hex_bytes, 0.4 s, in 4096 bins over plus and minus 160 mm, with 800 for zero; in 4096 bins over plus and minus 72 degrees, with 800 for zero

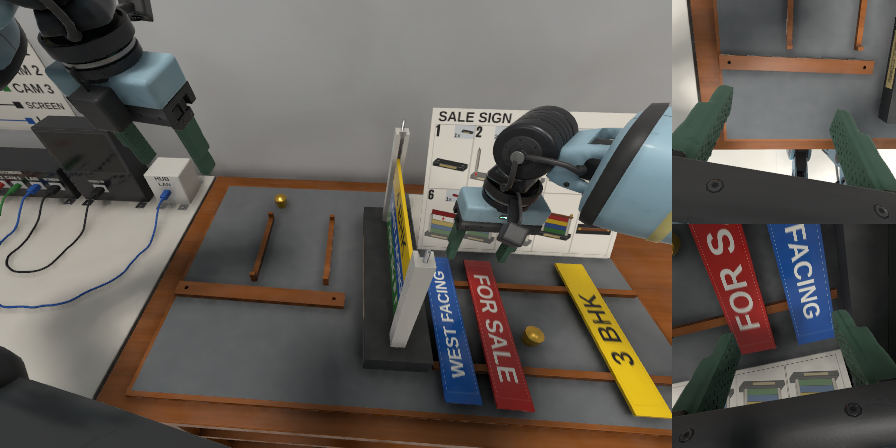R 236 405 325, 0 100 0, -100 0 9, 72. L -200 217 323, 6 98 19, 96 0 -27, 76. Base. Head 15 46. Camera 559, 0 72 69, 100 0 0

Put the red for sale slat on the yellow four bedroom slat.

8885A8B0C80180680757E8008008008008008004F1800800800800800
